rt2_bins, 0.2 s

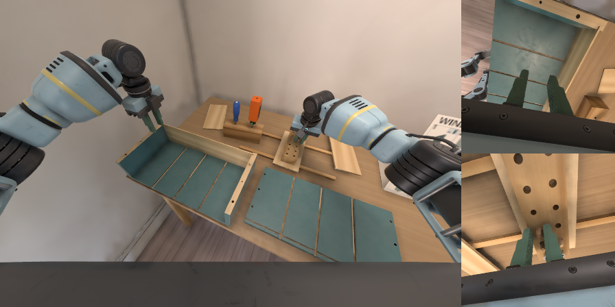R 675 -307 73, 15 -7 -99, 42 91 0, 18. L 602 259 219, 1 0 -100, 94 -35 1, 30. Base. Head 0 50. Camera 183 0 564, 64 0 -77, 0 -100 0

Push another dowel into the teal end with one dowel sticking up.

0 128 128 128 128 128 128 249 128 128 128 128 128 128 185 128 128 128 128 128
